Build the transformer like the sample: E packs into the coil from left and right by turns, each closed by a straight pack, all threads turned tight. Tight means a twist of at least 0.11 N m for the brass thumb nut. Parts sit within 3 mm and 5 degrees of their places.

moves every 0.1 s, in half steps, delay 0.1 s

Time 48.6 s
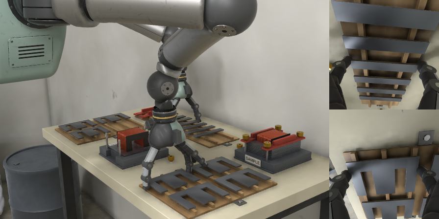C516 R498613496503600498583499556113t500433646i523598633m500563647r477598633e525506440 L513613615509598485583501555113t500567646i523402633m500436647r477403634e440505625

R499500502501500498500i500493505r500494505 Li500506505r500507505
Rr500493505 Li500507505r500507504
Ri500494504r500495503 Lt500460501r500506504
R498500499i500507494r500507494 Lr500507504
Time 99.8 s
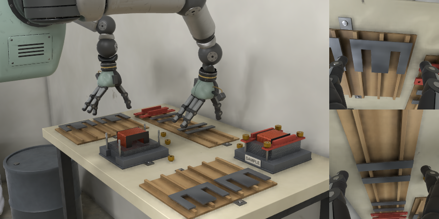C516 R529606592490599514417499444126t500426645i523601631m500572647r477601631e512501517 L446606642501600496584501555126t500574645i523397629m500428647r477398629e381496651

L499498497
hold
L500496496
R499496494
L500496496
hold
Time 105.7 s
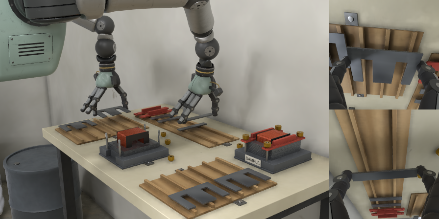C516 R526597587490599514416500445113t500434646i523600632m500564648r477603628e519493506 L445603635501600496583501556113t500566646i523398630m500436648r477398630e381495651

R449486393e540476402 L517494402497500498500
R448494392 L517498402495500497500e545500495
R444500389 L516498404495502497500
R444498389501498503500 L516496404495502497500
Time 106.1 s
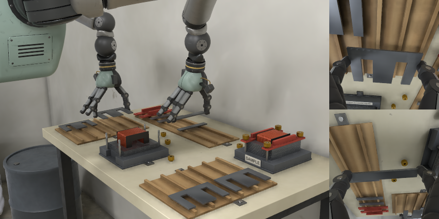C516 R515594565490599514416500445113t500434646i523600632m500564648r477604628e526488485 L449601615503600493583501556113t500566646i523398630m500436648r477398630e390495650

R444500389 L515498401495500497500
R446500390 L515498401495500497500
R446500390 L517498402495500497500
R448502392e498502416 L517498402495500497500e574510476
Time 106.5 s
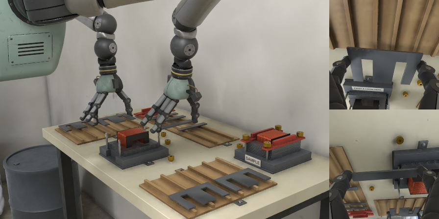C516 R503594541490598514417499445113t500434646i523600632m500564648r477604628e529489464 L453601594505599489583501555113t500566646i523398630m500436648r477398630e403498647

R451518398e496510424 L516498406e578510474
R454536415e497524441 L514500414497502498500e573512470
R463542453 L514504436e555512473
R475538494 L513506461
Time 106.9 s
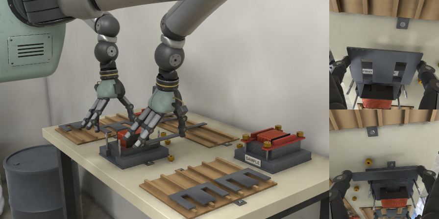C516 R493599521489598514417499444113t500434646i523600632m500564648r477604628e528493452 L457602574507599487584501555113t500566646i523398630m500436648r477398630e418500641

R486522508 L508504484498500499500
R494506506
hold
hold
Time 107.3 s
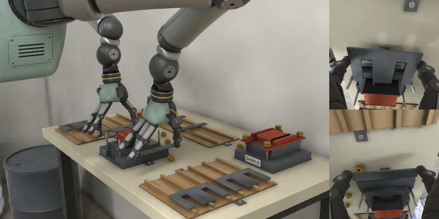C516 R491603522489598514417499444113t500434646i523600632m500564648r477604628e528495455 L458603571507599486584502555113t500566646i523398630m500436648r477398630e421501640

L497498498
hold
R499498502 L497500501
R498498503 L498500503
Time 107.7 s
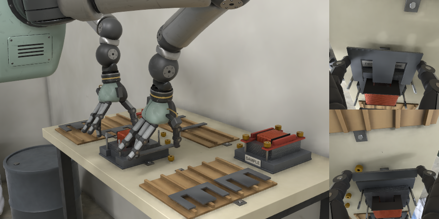C516 R491603522489598514417499444113t500434646i523600632m500564648r477604628e528495455 L458603571507599486584501555113t500566646i523398630m500436648r477398630e421502640

hold
hold
hold
R491500511 L501504491502498501500
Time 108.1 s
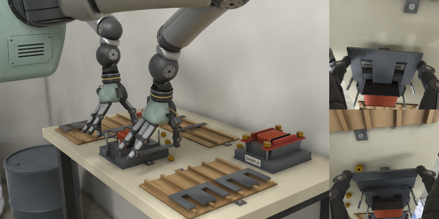C516 R491603522489598514417499444113t500434646i523600632m500564648r477604628e528495455 L458603571507599486584502555113t500566646i523398630m500436648r477398630e420502640

R483502523502500501500 L505510484503498502500
R480504528 L507510485503498502500
R479502529502500501500 L507504485
R476502530 L506500487503500499500
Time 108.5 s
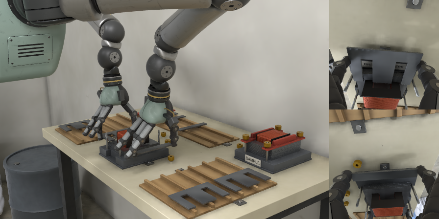C516 R488604527489598514417499444113t500434646i523600632m500564648r477604628e529497462 L460605569506599488583502556113t500566646i523398630m500436648r477398630e426503637

R476502530502500501500 L505500489
R476502530 L507498485500500500500
R477502528503500502500 L509498482
R480504525 L510498480
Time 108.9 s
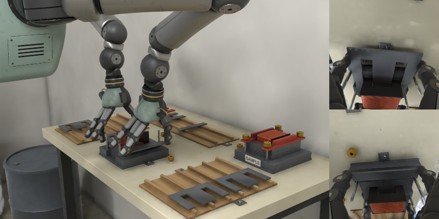C516 R484605534488598515417498444113t500434646i523600632m500564648r477604628e529499470 L462606566506599489583501556113t500566646i523398630m500436648r477398630e429504634

R483504523e499500532 L511498479
R488504516e498502525 L509500482
R492506509e499508513 L506500487
Re500506504 L502500494
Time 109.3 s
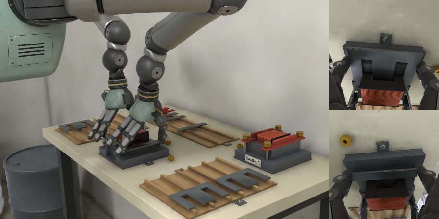C516 R481606538487598516417498444113t500434646i523600632m500564648r477604628e529500475 L464606562506599489583501556113t500566646i523398630m500436648r477398630e433505631

hold
hold
hold
hold
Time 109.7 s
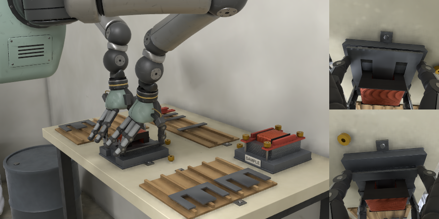C516 R481607539487598516417499444113t500434645i523600632m500564648r477604628e529500475 L464606562506599489583501556113t500566646i523398630m500436648r477398630e433505631

R497500501t500521503i500503498m500468502 L498500499t500480503m500532502
Rt500499500i500501500m500500501 Lt500501500m500500501
Rm500501500 Lm500500501
Ri500499501 Lm500500501
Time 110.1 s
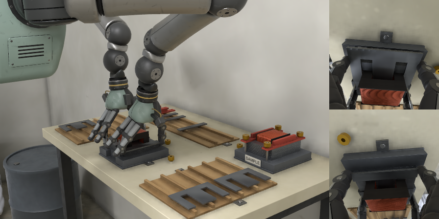C516 R481607539487598516417499444116t500432645i523601631m500566647r477604628e529500475 L464606562506599489583501556116t500568646i523398630m500434648r477398630e433505631

Rt500499500m500499500 Lt500500501m500501500
Rm500500501 Lt500501500m500501500
Rt500495500m500504501 Lt500504500m500497500
Rt500494500i500501499m500506500 Lt500506499m500494500
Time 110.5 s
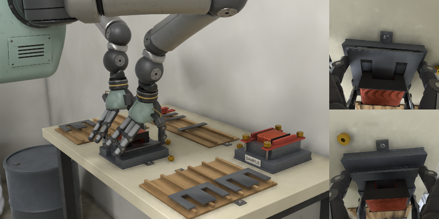C516 R480607539487598516417499444120t500430645i523600632m500568647r477604628e529500475 L464606561506599489583501556119t500569646i523398630m500433648r477398630e433505631

Rt500496500i500502498r500499501 Lm500494499
Rm500501499 Lt500502500i500500499m500498499r500499499
R499498497i500503497 L494498506m500501499
R503498492498500496500t500501500 L489498514t500499500i500499499
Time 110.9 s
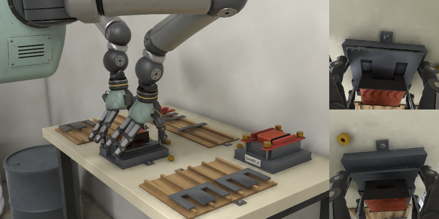C516 R480607539487598516417498444126t500426645i523599632m500572647r477603629e529500475 L464606562506599489583501556126t500575645i523399631m500427647r477398630e433505631

R505496489496500495500i500504496 L483496523499500497500i500496496
R504496486494500494500 L477496528i500496496e468488525
R504496486494500494500i500503498 L477496528e467490526
R505498489496500495500 L480498525i500496496e470496521
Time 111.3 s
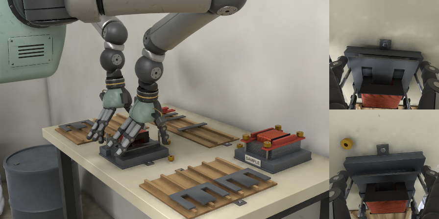C516 R482606536491599513417500444126t500427645i523600632m500572647r477603629e528498476 L461606567507599489583500556126t500574645i523400632m500428647r477398630e426503636

R503498492i500503497 L485498516501500498500i500496496
R500498496498502499500
Ri500501499
hold
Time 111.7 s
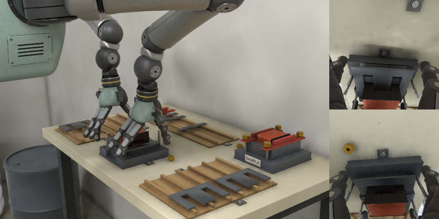C516 R483606535492599511417500445126t500427645i523602629m500572647r477603629e528498476 L458606570508599489583500556126t500574645i523400632m500428647r477398630e424503638

hold
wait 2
R496498500 L497498501
hold
hold
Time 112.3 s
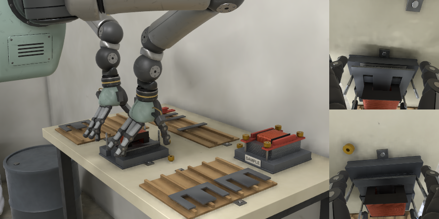C516 R482606535492599511417500445126t500427645i523603629m500572647r477603629e528498477 L458606570508599489583500556126t500574645i523400632m500428647r477398630e424503638

hold
Rt500504500m500497500 Lt500496500i500497497m500504500r500499499
Rt500507500m500493500 Lt500493500m500507500
Rt500510500m500491500 Lt500490500m500510500
Rt500510500m500490500 Lt500489500m500510500
Rt500506501m500496501 Lm500505500
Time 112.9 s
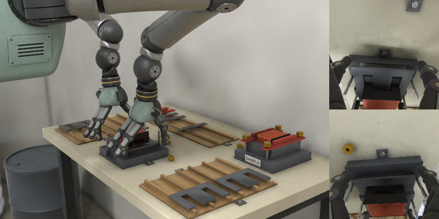C516 R482606535492599511417500445108t500436645i523603629m500562647r477603629e528498477 L458606570508599489583500556107t500564645i523401632m500439647r477399631e424503638

Rt500512502i500496503m500478502r500498502 Lt500495500m500504500
Rt500496499i500500501m500499499r500499500 Lt500497502i500497498m500514502r500499499
Rt500498499i500501499m500500499 Lt500504500i500496497m500501500r500498498
Rt500499498r500501499 Lt500501499m500499499
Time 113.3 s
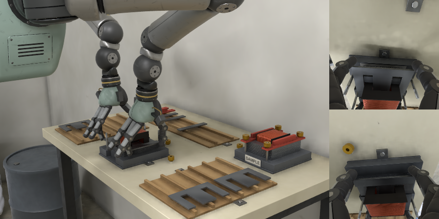C516 R482606535492599511417500445098t500438646i523601630m500555647r477599632e528498477 L458606570508599489583500556095t500560646i523399631m500448648r477399631e424503638

Rt500506500i500500501m500489500 Lt500498500m500502500r500498498
Rt500520501i500496504m500469498r500501500 Lt500484501i500501501m500524499r500501500
Rt500501499i500501500m500503499r500504496 Lt500498500i500498498m500498500r500497497
Rt500497499r500503497 L502498494t500501499i500498498
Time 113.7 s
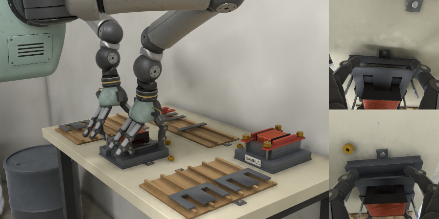C516 R482606535492599511417500445072t500449646i523601631m500538647r477600632e528498477 L458606570508599489583500556078t500553646i523399631m500457647r477402633e424503638

L507498485r500496496
L513498480r500496496
L514498478
Rt500499500 L512500477r500496496
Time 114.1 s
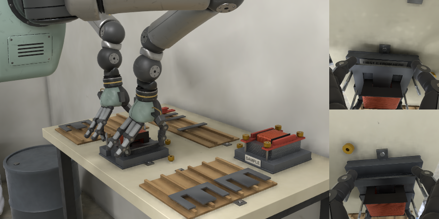C516 R482606535492599511417500445096t500442645i523601630m500556646r477602629e528498477 L461605567508599489583500556096t500558645i523399631m500444647r477401632e427503635

L511500479
R496498502 L509498482
R492498509 L507498485
R490500512 Lr500496496
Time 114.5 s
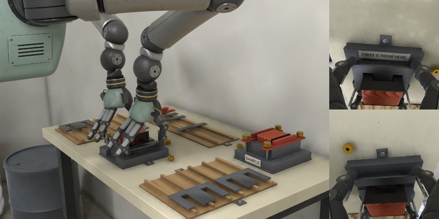C516 R482606536492599511417500445098t500441645i523601630m500557646r477602629e528498478 L463606563508599489583500556097t500558645i523399631m500444647r477401633e431504633

R490500512 L500500496
R493498507
L498498499r500496496
hold
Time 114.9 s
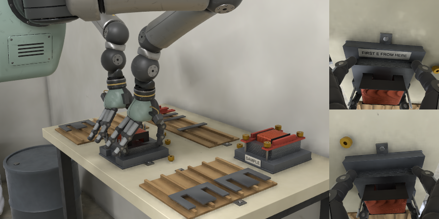C516 R481606538492599511416500445098t500441645i523601630m500557646r477602629e528498480 L463606563508599489583500556097t500558645i523399631m500443647r477402633e432504632

hold
Lr500496496
R504494490t500497500m500503500 L497498505t500505499m500495499
R514486474500502500500t500493500m500506500 L490494512t500509499m500490499
R522474457500518500500t500490500m500509500 L488490526t500511500m500489500
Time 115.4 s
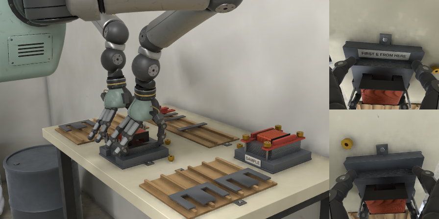C516 R482605535492599511416500445103t500439645i523601630m500559647r477602629e528497477 L463605564508599489583500556105t500562645i523399631m500439646r477402633e430504633

R527462446500546500500t500490500m500511500 L494488543t500511500m500490500r500494494
R527464442498570499500t500493500m500510500e501478430 L508490555498502499500t500506501m500493500
R527478442497584501500t500494500e500484441 L528494565t500505500r500496496e465486525
R525490445496590502500 L541498570r500496496e472484518
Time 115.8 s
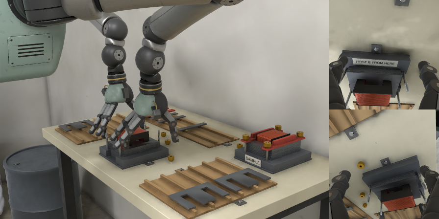C516 R488599523498599513401500489126t500429645i523601630m500572646r477602629e529493462 L465603575508599488583500555126t500572645i523399631m500428646r477401632e422501639

R526496443496592502500 L545500571e481488512
R526500443496592502500 L545500571497500501500r500496496e484492511
R526500443496592502500 L546496569
R526500443498592503500 L543496570
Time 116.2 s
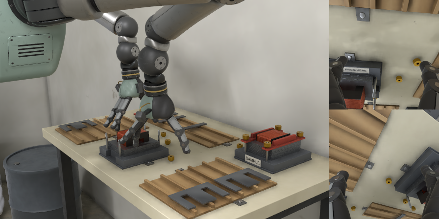C516 R495598511505600509416499555126t500426645i523601630m500572646r477602629e528493450 L475604591508599487583501555126t500574645i523399631m500428646r477402633e418499641

R526498443499592502500 L545498568
R526498443498592503500e487498449 L545498568r500496496
R527498446500592504500e484498447 L545498568498500499500
R528500444500592504500e480502442 L543498570
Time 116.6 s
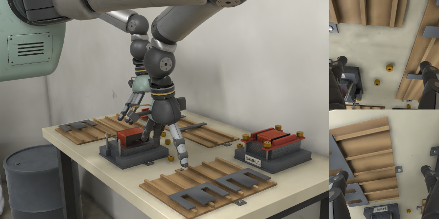C516 R501598499507600504471499596126t500426645i523601630m500572646r477602629e524494437 L485603606508599486583501555126t500574645i523399631m500428646r477402633e418498641

R529500443500592504500e474508436 L542500569
R528498444501592503500e471504434 L543496570r500496496
R526500443501590503500e468506438 L543498570
R528506444502590504500e466508441 L541498566499500497500
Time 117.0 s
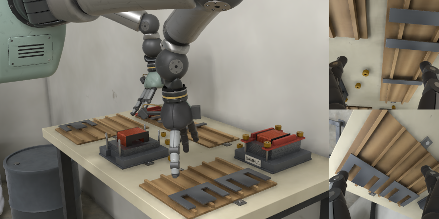C516 R507598486505600499539499592126t500426645i523601630m500572646r477602629e518495422 L495603621508599486583502555126t500574645i523399631m500428646r477402633e423498639

R528514444502590504500 L537502558
R523524453502576501500 L530506547r500496496
R515534469502548501500 L517508530
R509530482500526500500 L508508517
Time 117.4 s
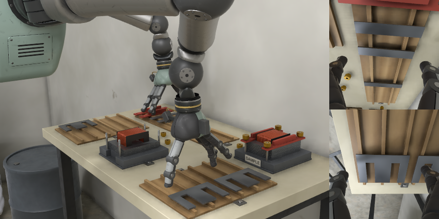C516 R512604476503600498581499559126t500426645i523601630m500572646r477602629e511499412 L502605631508599485584501555126t500574645i523399631m500428646r477403634e428500635

R502514494
Lr500496496
hold
hold
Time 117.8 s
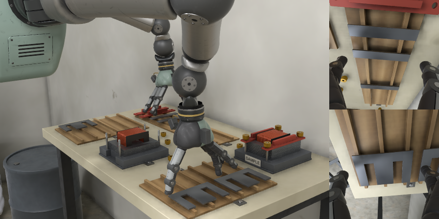C516 R513606475503600498583499556126t500426645i523601630m500572646r477602629e511499412 L503605632508599485583501555126t500574645i523399631m500428646r477403634e429500635

R498498499
R498500499 L498502499r500496497
R497510498 L495512497
R494522498e502516504 L492524495
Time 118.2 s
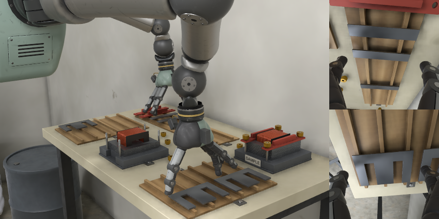C516 R513607475503600498583499556126t500426645i523601630m500572646r477602629e511500412 L503607632508599485583501555126t500574645i523399631m500428646r477402633e429501634

R494524498 L492528495r500496496
R496522500 L493526496500502500500
R498518499 L495522497r500496497
R497514501 L498516499r500498498
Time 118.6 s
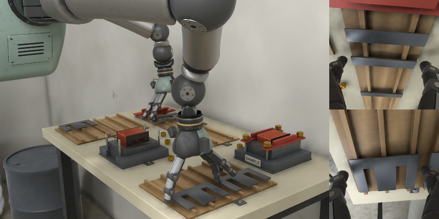C516 R512612474503600497583499556126t500426645i523601630m500572646r477602629e511502413 L502612631508599485584501554126t500574645i523399631m500428646r477400632e430504634

L497508501r500496497
Lr500498498
Lr500499499
hold
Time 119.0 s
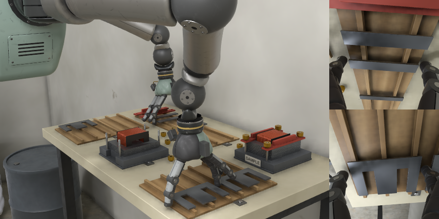C516 R512613474503600497583499556126t500426645i523601630m500572646r477602629e512503413 L502614631508599485584501554126t500574645i523399631m500428646r477399630e430505634

Lr500498498
hold
Rt500504500m500496500 Lt500496500m500504500r500498498
Rt500507500m500493500 Lt500492500m500508500
Rt500510500m500490500 Lt500489500m500510500
Rt500506501i500501499m500495502 Lt500496500m500505500
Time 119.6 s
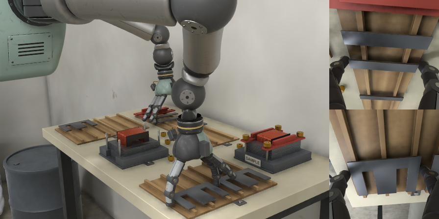C516 R512613475503600498583499556117t500432645i523601630m500567646r477602629e512503413 L502614631508599485584501554116t500568645i523399631m500434646r477400631e430505634

Rt500512504i500499501m500477505r500496503 Lt500496502i500499499m500511503r500498498
Rt500527505i500496503m500453502r500494505 Lt500481505i500501501m500536504r500501500
Rt500538503i500494505m500438495r500494505 Lt500464504i500504504m500556497r500503503
Rt500539503i500493505m500440495r500494505 Lt500459503i500507505m500560494r500505504
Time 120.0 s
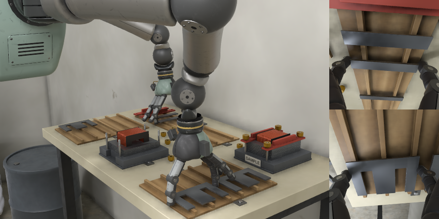C516 R512613475503600498583499556113t500433646i523598634m500564648r477598633e512503413 L502614631508599485584501554113t500568645i523401632m500437647r477403634e430505634

Rt500541501i500494505m500440493r500494505 Lt500457501i500507506m500561492r500505504
Ri500493505r500493505 Li500507505r500505504
Ri500493504r500493504 Li500507504r500505503
Ri500495503r500493504 Lt500459501i500506504
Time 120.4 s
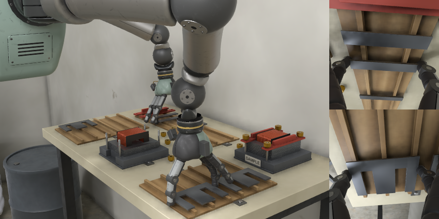C516 R512613474503600497583499556113t500433646i523589640m500564648r477590639e512503413 L502614631508599485584501554113t500567646i523410639m500437647r477409639e430505634

Ri500496502r500493504 Li500506504r500503502
Ri500513490r500513490 Li500507504r500506503
Ri500517487r500517488 Li500504502
Ri500517486
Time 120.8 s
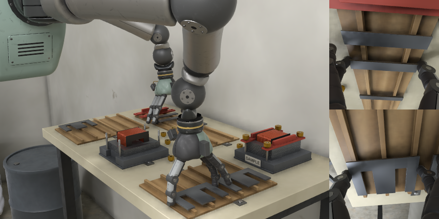C516 R512613474503600497583499556113t500434646i523597634m500564648r477596634e512503413 L502614631508599485584501554113t500567646i523418643m500437647r477416642e430505634

Ri500509492m500439493 Li500501500r500505502
Ri500501499 Li500502501r500505502
hold
Rt500541501 Li500503501r500503501
hold
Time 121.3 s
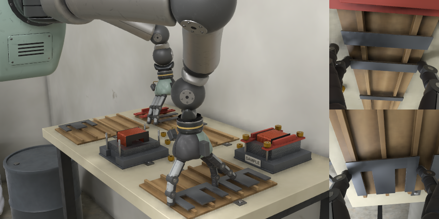C516 R512613474503600497583499556113t500433646i523603629m500564648r477603629e511503413 L502614631508599485584501554112t500567646i523421645m500437647r477422645e430505634

hold
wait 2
Li500487493r500488494
Li500481489r500481489
Li500482488r500482488
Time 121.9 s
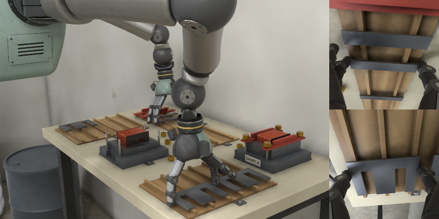C516 R512613474503600497583499556113t500433646i523603629m500564648r477603629e512503413 L502614631508599485584501554112t500567646i523411639m500437647r477413640e430505634

Li500486489r500485490
Lr500491493
hold
Lr500498498
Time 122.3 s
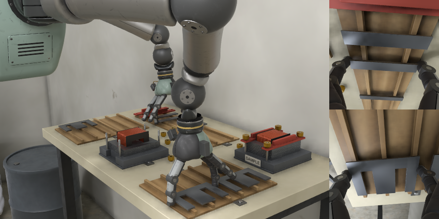C516 R512613474503600497583499556113t500433646i523603629m500564648r477603629e512503413 L502614631508599485584501554113t500567646i523398629m500437647r477398630e430505634

hold
hold
R497480501501498498500 L496488500
R495458504501492498500 L496474500
R488444519500470500500 L493458496
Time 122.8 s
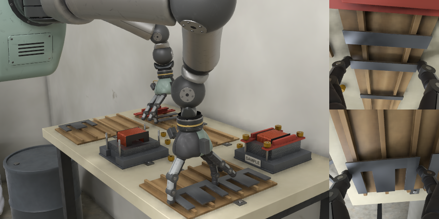C516 R512609475504600498582498558113t500433646i523603629m500564648r477603629e510502412 L502611631508599485584501554113t500567646i523397629m500437647r477398629e429503634

R480444535498446499500 L488448490
R475462543496430495500 L474450477
R473482547496422495500 L461460464
R474492545498420496500 L451476455
